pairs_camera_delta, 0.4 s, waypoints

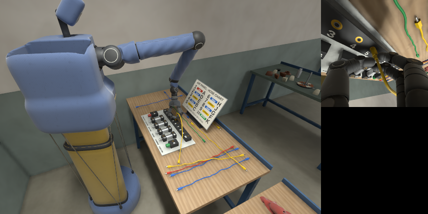R 135 107 1466, 4 100 8, 90 0 -44, 0, tips 0 -9 155, 15 15 158, -15 4 156. Base. Camera 1847, -2 -82 -57

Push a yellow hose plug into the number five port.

position x=+2 y=+11 z=+6 rotation rx=-0.4 ry=-0.2 rz=+0.3 thumb thumb_x=+0 thumb_y=+6 thumb_z=-3 index index_x=+0 index_y=-14 index_z=-3 middle middle_x=+0 middle_y=-3 middle_z=-1 | base forward=+0 left=+0 turn_left=+0.0
